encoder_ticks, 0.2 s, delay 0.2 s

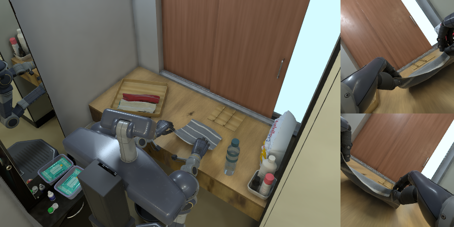R joints 43 -5 -66 101 -38 -17 37, 536 -21 885, 71 21 -67, 67 9 73, 0, tips 17 46 121, 22 59 126, 4 55 124, -13 51 122, -28 53 109. L joints 0 -10 3 109 44 -21 -39, 524 165 893, 71 -18 -68, -68 8 -73, 0, tips 14 -38 125, 19 -50 125, 3 -49 126, -13 -47 121, -27 -49 109. Torso joints 553. Base. Camera -413 -544 2235, 55 43 -72, 60 -80 -1
2534,1995,1298,3195,1621,1854,2474,0,17,46,121,22,59,126,4,55,124,-13,51,122,-28,53,109,2052,1936,2084,3293,2550,1808,1602,0,14,-38,125,19,-50,125,3,-49,126,-13,-47,121,-27,-49,109,553,0,0,2048

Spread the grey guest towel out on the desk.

2448,1841,1470,3190,1644,2005,2343,0,18,61,114,20,43,120,5,50,122,-13,51,122,-28,53,109,1923,1822,2173,3286,2833,1918,1343,1,18,-69,112,20,-33,119,5,-40,122,-13,-47,121,-27,-49,109,553,0,0,2048
